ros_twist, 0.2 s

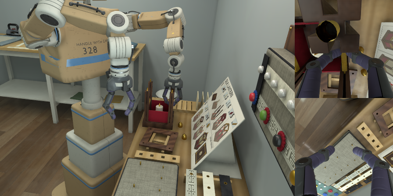R 480 -237 252, -1 0 -100, 29 96 0, 36, tips 0 -26 146, 0 26 146. L 416 192 111, -4 3 -100, 85 53 -2, 7, tips 0 12 146, 0 -12 146. Base. Camera 1013 -745 668, -57 70 -43, 77 64 3

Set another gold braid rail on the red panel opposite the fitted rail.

right_twist: {linear: {x: 0.000, y: 0.000, z: 0.000}, angular: {x: 0.00, y: 0.00, z: 0.00}}
right_gripper: {position: 0.036}
right_thumb: {thumb_x: 0.000, thumb_y: 0.000, thumb_z: 0.000}
right_index: {index_x: 0.000, index_y: 0.000, index_z: 0.000}
left_twist: {linear: {x: 0.000, y: 0.000, z: 0.000}, angular: {x: 0.00, y: 0.00, z: 0.00}}
left_gripper: {position: 0.011}
left_thumb: {thumb_x: 0.000, thumb_y: 0.035, thumb_z: 0.008}
left_index: {index_x: 0.000, index_y: -0.044, index_z: 0.011}
cmd_vel: {linear: {x: 0.000, y: 0.000}, angular: {z: 0.00}}
